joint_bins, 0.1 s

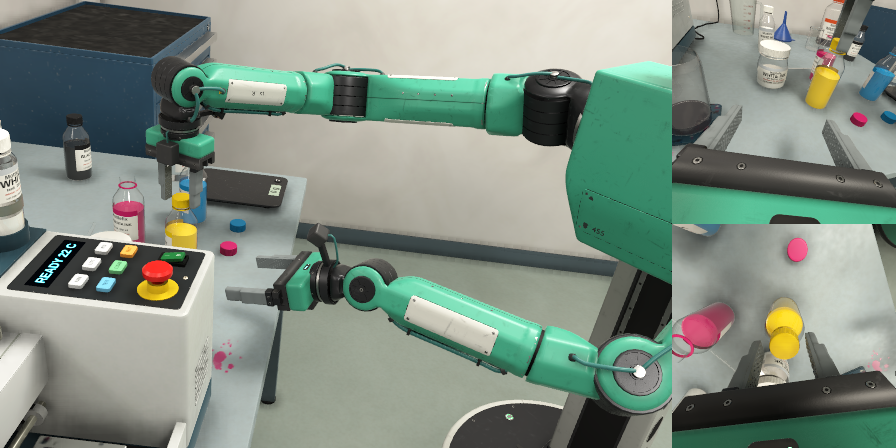R joints 69 64 -56 68 -105 100 157, 622 -621 152, -1 0 -100, -40 91 0, 50. L joints 52 -18 -71 58 -154 19 19, 615 -414 93, 45 -86 -26, -89 -46 1, 97. Torso joints 543. Camera 1129 266 650, -64 -62 -46, -73 67 11

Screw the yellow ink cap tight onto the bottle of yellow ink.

128 128 128 128 128 128 128 129 128 128 128 128 128 128 128 225 128
